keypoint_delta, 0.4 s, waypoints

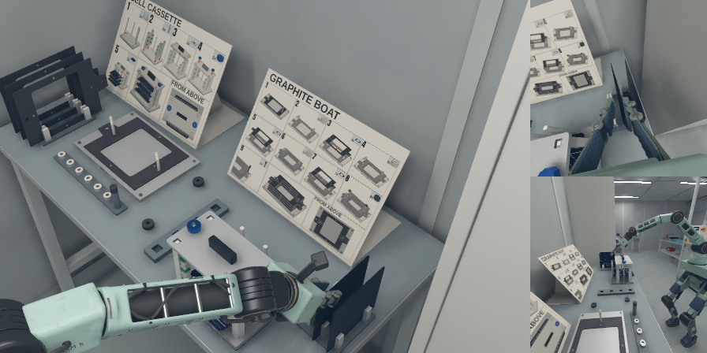R 125 977 673, 50 71 50, 71 0 -71, 20. Base. Camera 1135, 1 70 71, 100 -1 0

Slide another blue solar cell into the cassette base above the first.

R500500500514501486486501514
